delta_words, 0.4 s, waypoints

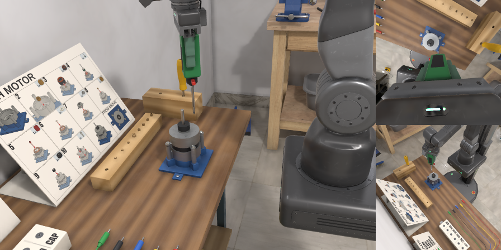R -19 295 794, 0 100 0, -15 0 99, 42. Camera 579, -4 52 85, 100 7 0

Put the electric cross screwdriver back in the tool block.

R left 94 up 5 away 136 cw 18 close 10
